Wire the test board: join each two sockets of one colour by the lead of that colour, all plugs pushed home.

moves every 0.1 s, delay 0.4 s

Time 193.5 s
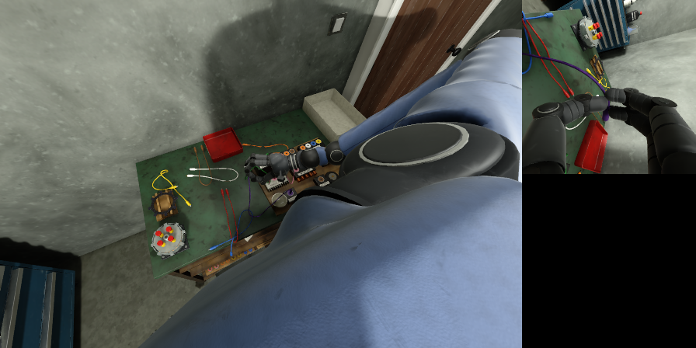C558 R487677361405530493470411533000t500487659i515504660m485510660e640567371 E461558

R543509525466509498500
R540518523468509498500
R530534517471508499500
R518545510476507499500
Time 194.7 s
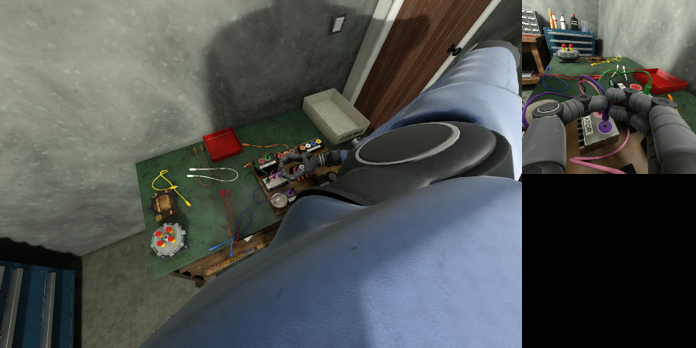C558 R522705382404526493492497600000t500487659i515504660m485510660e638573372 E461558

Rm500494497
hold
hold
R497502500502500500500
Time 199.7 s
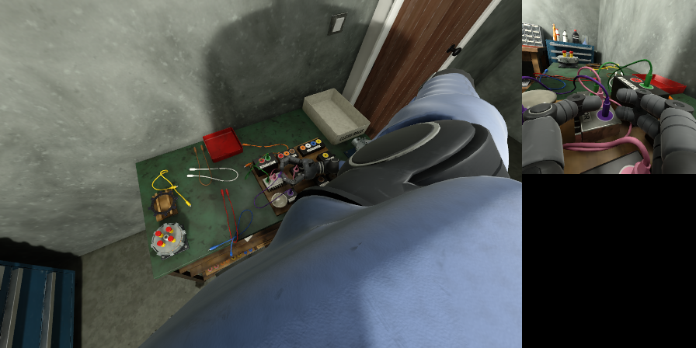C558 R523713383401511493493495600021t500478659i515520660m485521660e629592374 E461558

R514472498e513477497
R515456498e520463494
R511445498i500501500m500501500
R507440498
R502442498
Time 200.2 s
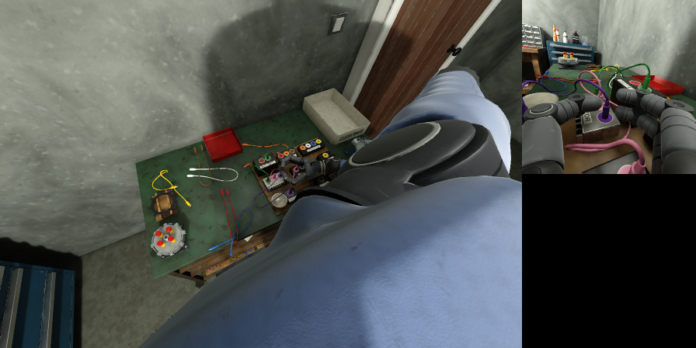C558 R525709383401511494493495600020t500478658i515521660m485520660e631590373 E461558

R500450499
R500462499
R499478500
hold
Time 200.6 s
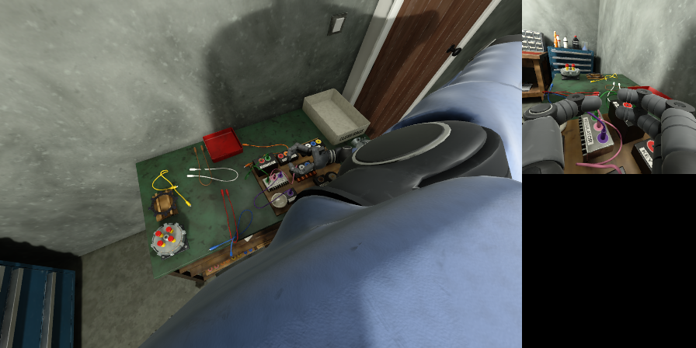C558 R529686383401511494493495600022t500477658i515521660m485521660e643568368 E461558

hold
hold
B500500499
B500498490
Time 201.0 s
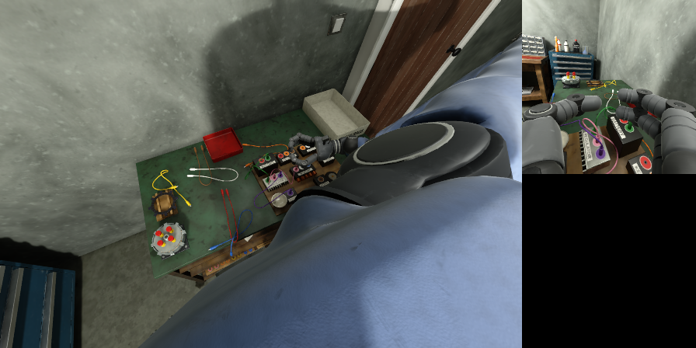C558 R529673383401511493493495600022t500477658i515522660m485522660e650555362 E461558

B500494474
B500491457
B500488446
B500487441
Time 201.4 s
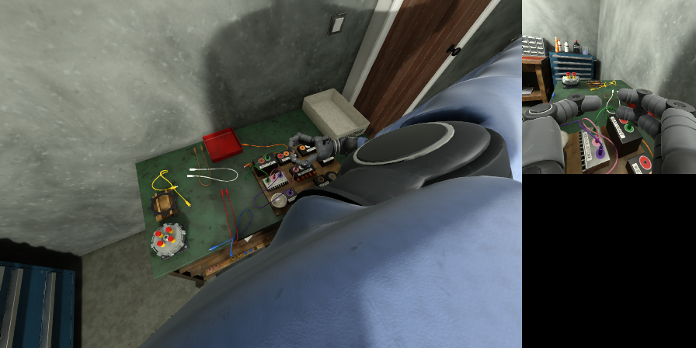C558 R529673383401511493493495600022t500477658i515522660m485522660e650555361 E461558

B500488443
B499490453
B499493469
B500497486
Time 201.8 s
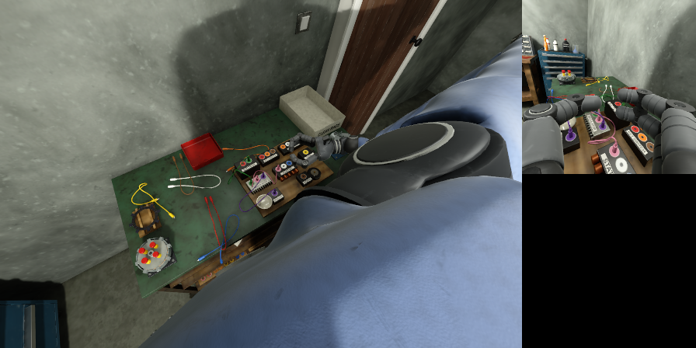C558 R530673383401511493492495600022t500477658i515522660m485522660e647555364 E461558

hold
hold
hold
R502499499
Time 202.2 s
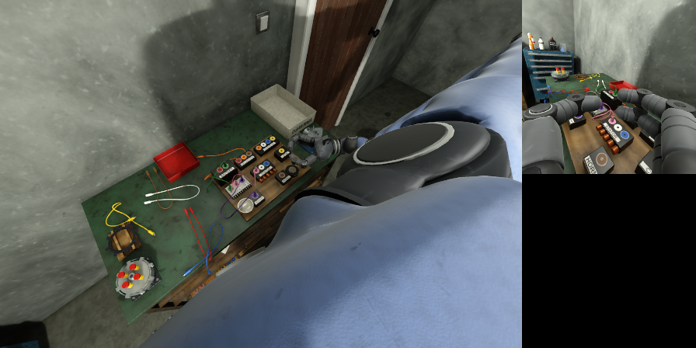C558 R528673383401511493493495600022t500477658i515522660m485522660e648555362 E461558

hold
hold
hold
hold
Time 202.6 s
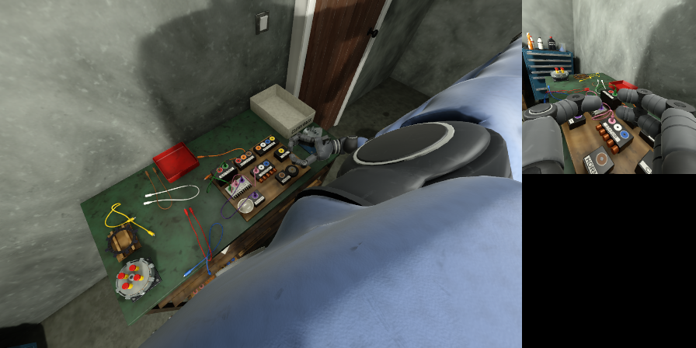C558 R529673383401511493493495600022t500477658i515522660m485522660e650555361 E461558

E508500
E528500
E552500
E563500
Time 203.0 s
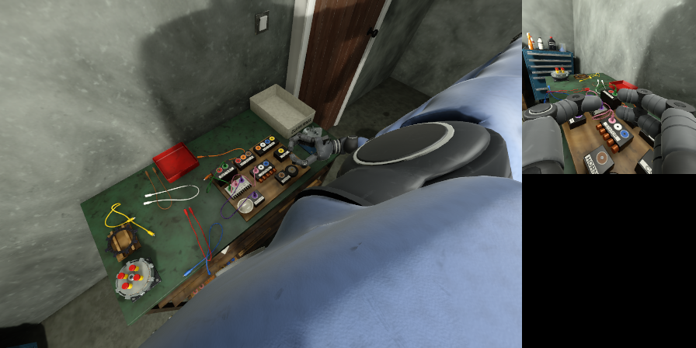C558 R529673383401511493493495600022t500477658i515522660m485522660e650555361 E461558

E551500
hold
hold
hold
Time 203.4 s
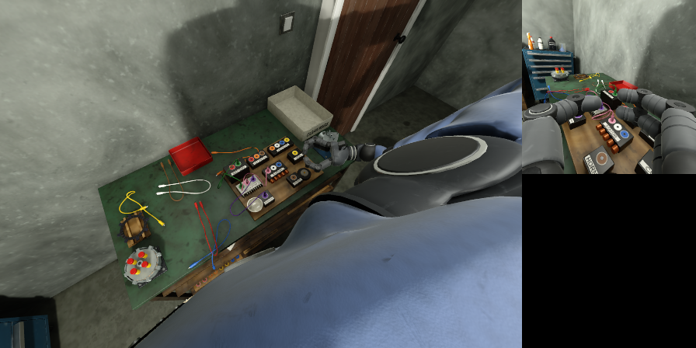C558 R549673378401511507506495600022t500477658i515522660m485522660e666555340 E468558

hold
hold
hold
R497499498501500499500
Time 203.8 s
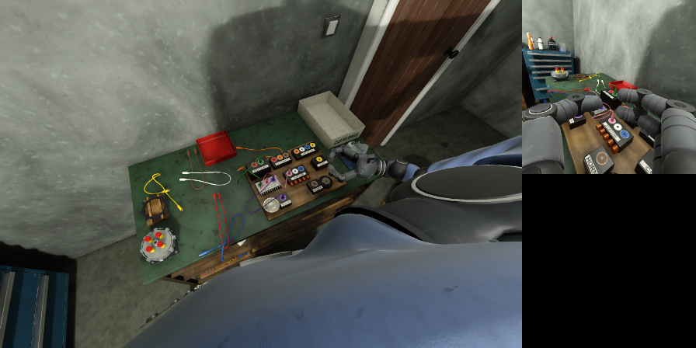C558 R568673370403511520520495598022t500477658i515522660m485522660e679555316 E476558

R485501497503499496500
R471504497506499493500
R456507497511498487500
R446509496515496482500
R442510495517494478500
R443510495518492476500
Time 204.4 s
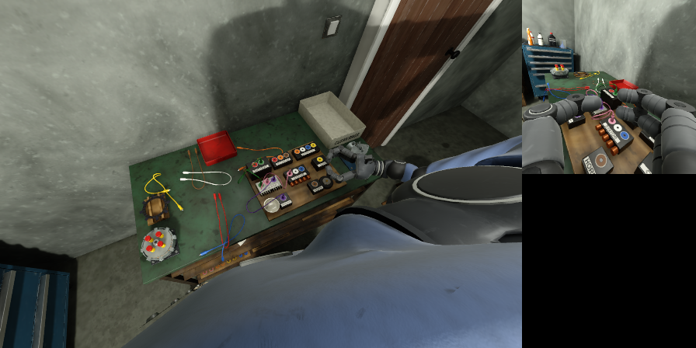C558 R564674369403514520519491598022t500477658i515522660m485522660e679555316 E476558

R443509495519489474500
R445509495519487473500
R445508496519484473500
R447508496517482473500e473527541
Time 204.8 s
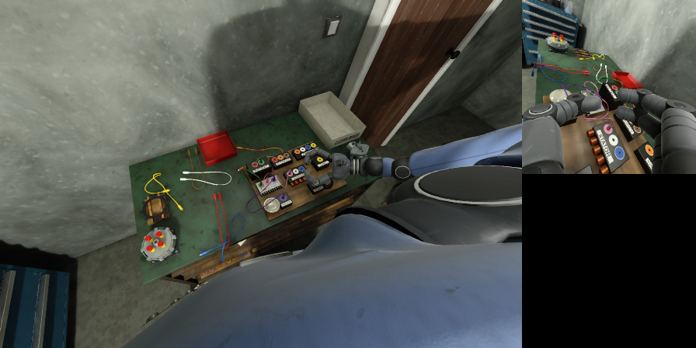C558 R545678368407531520509468594022t500477658i515522660m485522660e678557318 E476558

R452507496514483475500e466526547
R457506496512483478500e461524549
R461506496510484480500e458525548
R463506496508484482500
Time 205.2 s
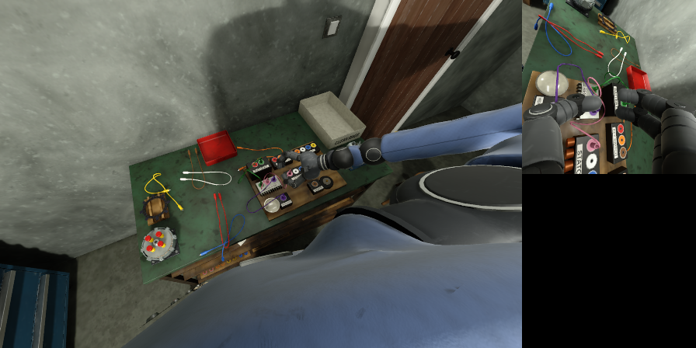C558 R518684366423562515469443576022t500477658i515522660m485522660e672566329 E476558

R466506496507485484500
R467506496506485485500
R467506496504485485500
R467506496503486485500
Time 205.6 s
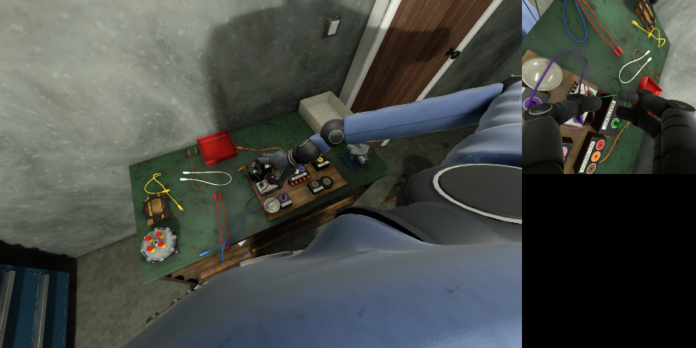C558 R500688365443581512434446552022t500477658i515522660m485522660e655578350 E476558

R467506496503486486500e430503542
R466507496503485486500e426500539
R466508496502484486500e425500533
R465509495501484486500e422500528
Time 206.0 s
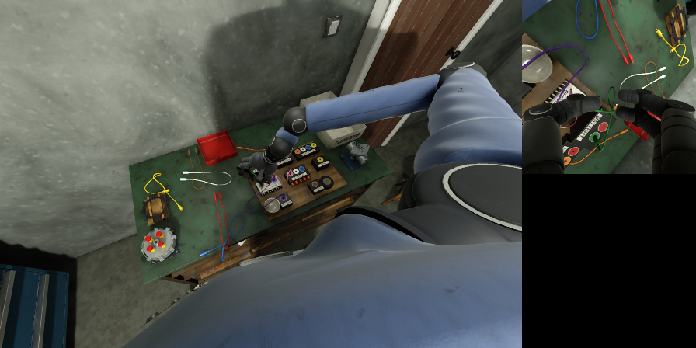C558 R487691364459591508414459529022t500477658i515522660m485522660e630585370 E476558

R464511495501484487500e422500522
R462514495500484488500
R460517495499484488500
R458520496500484489500e421499507
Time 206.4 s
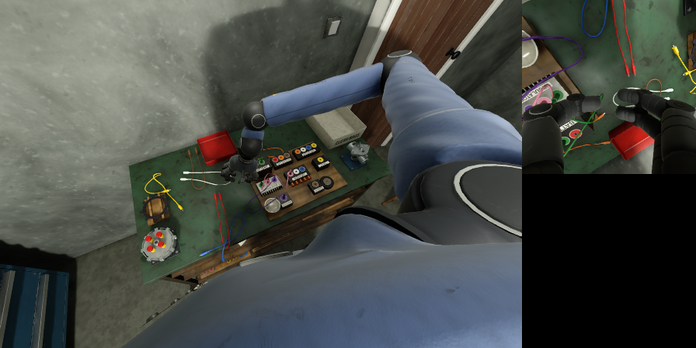C558 R474694363474596505404474507022t500477658i515522660m485522660e598587387 E476558

R458526496500484492500e427499502
R463527496500488495500e442501498
R472523497500494498500e458497498
R483514498e477496499
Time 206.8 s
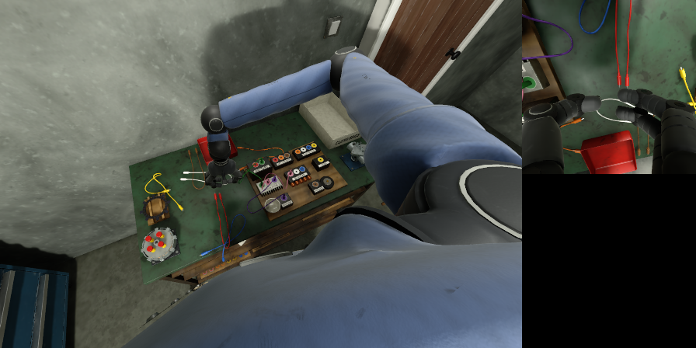C558 R456702361493600501402494479022t500477658i515522660m485522660e564588395 E476558

R494505498
hold
hold
hold
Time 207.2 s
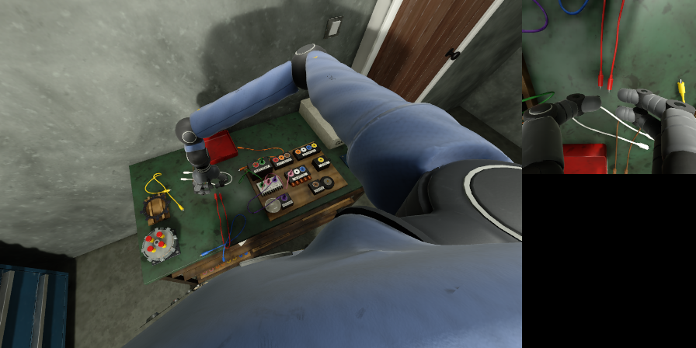C558 R443713360501600500406501465022t500477658i515522660m485522660e537586395 E476558

hold
R501508492502502495500
R502518485503504490500e459501493
R502525483504504489500e449499490
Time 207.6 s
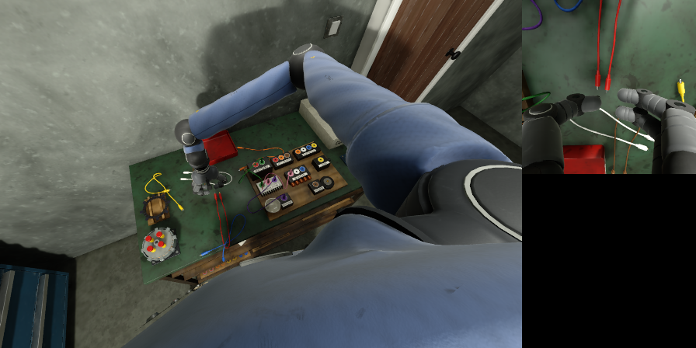C558 R441714360500600500406500465022t500477658i515522660m485522660e535586395 E476558

R502527486504504490500e458507488
R502525491502502494500
R502520496
R501513499
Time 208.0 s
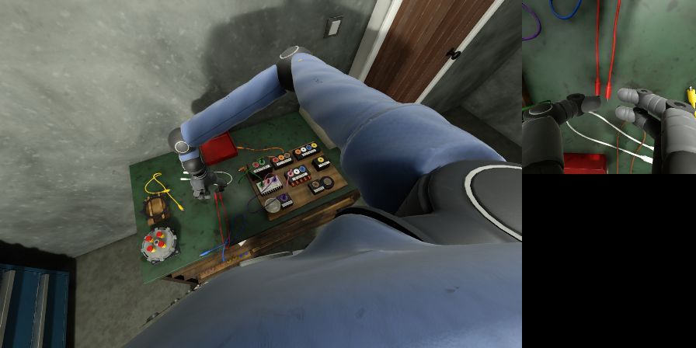C558 R442720357509600502405509469022t500477658i515522660m485522660e526587393 E476558

R500508499
R499505499
Rt500498502
hold
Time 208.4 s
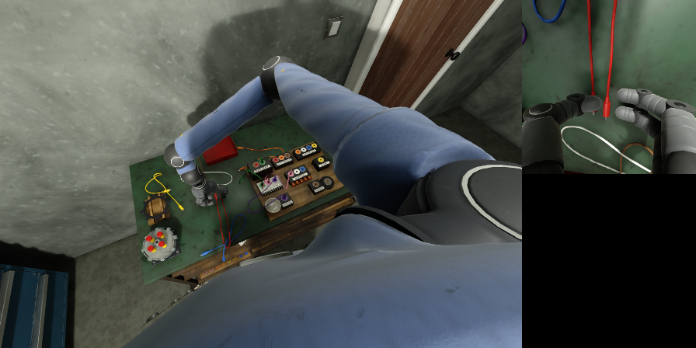C558 R444730354517598505406517471022t500477658i515522660m485522660e516592389 E476558

Rt500498503i500501501
hold
Ri500502502m500502502
Rt500497504
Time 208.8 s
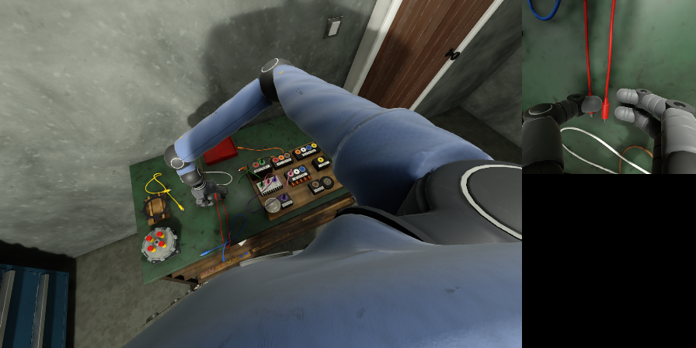C558 R443731354517598505406517471020t500478657i515521659m485520659e514593389 E476558

Rt500501502i500499501m500499501
R501504499t500502500i500499500m500499500
Rt500505498i500496498m500496498
R503504500t500508496i500493497m500493497
R504504500t500508497
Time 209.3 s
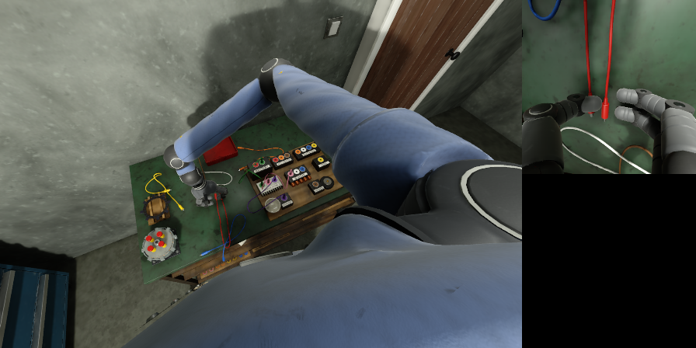C558 R443731354517598505406518471020t500478657i515520659m485520660e514593389 E476558

R503503499t500506499i500494499m500494499
Rt500505499i500495499m500494499
R502502498t500506499i500495499m500493498
Ri500494499m500492498
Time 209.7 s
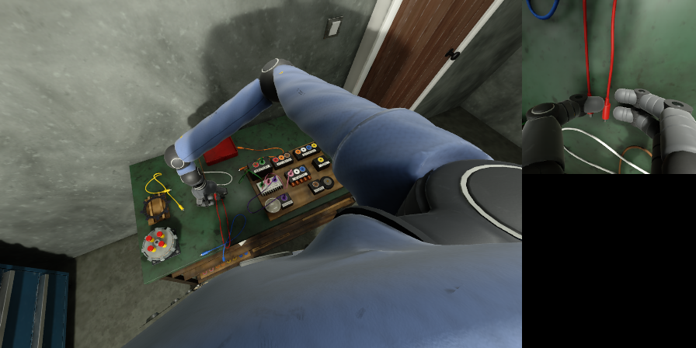C558 R444732355517598505406517471011t500483655i515517658m485516658e515593389 E476558

Rt500507497i500494498
Rt500508497m500491497
Ri500495498m500490497
Ri500495498
